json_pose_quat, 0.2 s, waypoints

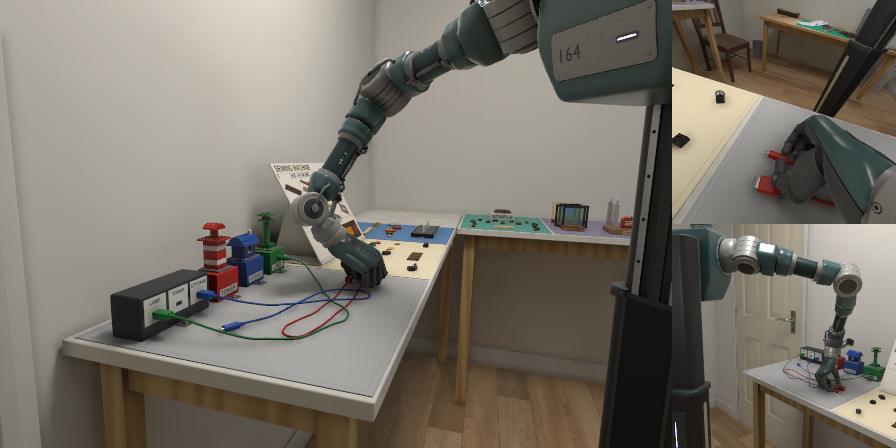R 202 -458 1, -24 -35 -91, -79 61 -3, 1, tips 20 33 106, 19 56 109, 6 44 74, -10 40 66, -21 39 60. Base. Camera 524 428 281, -27 -95 -15, -96 27 1
{"arm": {"position": [0.202, -0.458, 0.001], "rotation": [0.187, 0.429, -0.877, 0.108], "gripper": 0.001, "thumb": [0.020, 0.033, 0.106], "index": [0.019, 0.056, 0.109], "middle": [0.006, 0.044, 0.074], "ring": [-0.010, 0.040, 0.066], "little": [-0.021, 0.039, 0.060]}, "base": [0.000, 0.000, 0.000]}

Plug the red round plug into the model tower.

{"arm": {"position": [0.198, -0.459, -0.006], "rotation": [0.194, 0.431, -0.876, 0.097], "gripper": 0.000, "thumb": [0.018, 0.038, 0.104], "index": [0.020, 0.051, 0.105], "middle": [0.006, 0.044, 0.072], "ring": [-0.010, 0.040, 0.064], "little": [-0.021, 0.039, 0.058]}}
